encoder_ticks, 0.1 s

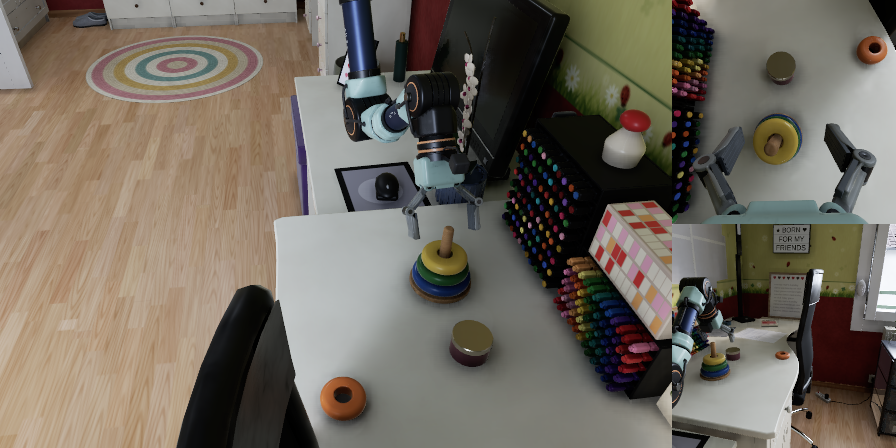R joints -12 16 113 -3 -98 4, 506 91 141, 53 5 -85, 10 -99 0, 96. Torso joints 211. Camera 1149 -179 705, -77 10 -63, 13 99 0
1916,2232,3338,2013,938,2099,96,211

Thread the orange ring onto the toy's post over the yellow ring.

1967,2250,3301,2006,1009,2101,96,211
